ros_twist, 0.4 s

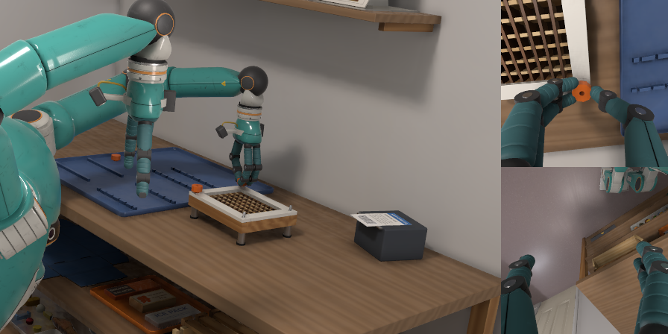R 292 -329 270, 0 0 -100, 0 100 0, 126, tips 0 -75 146, 12 74 147, -12 74 147. L 596 303 85, 0 0 -100, -31 95 0, 15, tips 0 15 145, 12 -16 146, -12 -17 146. Base. Camera 177 -1576 637, 22 94 -26, 97 -20 11

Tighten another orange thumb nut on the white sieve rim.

right_twist: {linear: {x: 0.000, y: 0.000, z: 0.000}, angular: {x: 0.00, y: 0.00, z: 0.00}}
right_gripper: {position: 0.126}
right_thumb: {thumb_x: 0.000, thumb_y: 0.000, thumb_z: 0.000}
right_index: {index_x: 0.000, index_y: 0.000, index_z: 0.000}
right_middle: {middle_x: 0.000, middle_y: 0.000, middle_z: 0.000}
left_twist: {linear: {x: 0.007, y: 0.001, z: -0.002}, angular: {x: -0.01, y: 0.00, z: -2.04}}
left_gripper: {position: 0.000}
left_thumb: {thumb_x: 0.000, thumb_y: -0.018, thumb_z: -0.017}
left_index: {index_x: 0.000, index_y: 0.019, index_z: -0.011}
left_middle: {middle_x: 0.000, middle_y: 0.017, middle_z: -0.013}
cmd_vel: {linear: {x: 0.000, y: 0.000}, angular: {z: 0.000}}
